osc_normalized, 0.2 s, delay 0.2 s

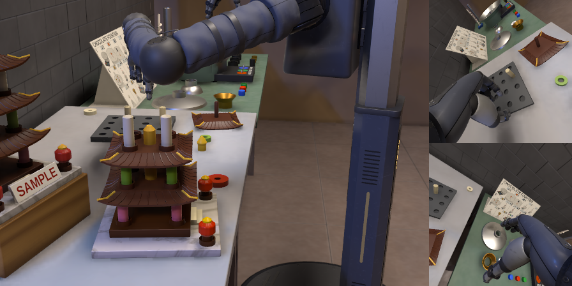R 438 -319 316, 0 0 -100, 100 5 0, 96, tips 15 -12 123, 21 106 124, 4 106 125, -13 107 122, -28 104 102. L 491 127 153, 0 -2 -100, -41 91 -1, 19, tips 15 -23 124, 15 -71 125, 6 -43 74, -10 -40 66, -22 -39 59. Base. Camera -232 1452 540, 35 -87 -34, -93 -37 0

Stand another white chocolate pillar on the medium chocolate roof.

[0.000, 0.000, 0.000, 0.000, 0.000, 0.000, -1.00, 0.000, 0.000, 0.000, 0.000, 0.000, 0.000, 0.000, 0.000, 0.000, 0.000, 0.000, 0.000, 0.000, 0.000, 0.000, 0.065, -0.266, -0.086, 0.006, 0.002, -0.077, 0.61, 0.000, 0.000, 0.000, 0.000, 0.000, 0.000, 0.000, 0.000, 0.000, 0.000, 0.000, 0.000, 0.000, 0.000, 0.000, 0.000, 0.000, 0.000]
